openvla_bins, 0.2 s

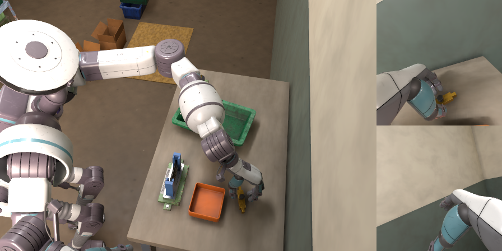R -119 329 755, 83 20 52, 40 44 -80, 119, tips 21 -14 152, 30 130 154, 6 130 155. L 192 245 1196, -7 75 66, -100 -2 -8, 38, tips 21 -28 153, 34 -87 154, 9 -87 154. Base. Camera 1122, 0 -63 -78

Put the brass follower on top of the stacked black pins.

128 128 128 128 128 128 255 128 128 128 128 128 128 128 128 128 127 135 134 128 128 128 83 128 128 128 128 128 128 128 128 128 128 128 128
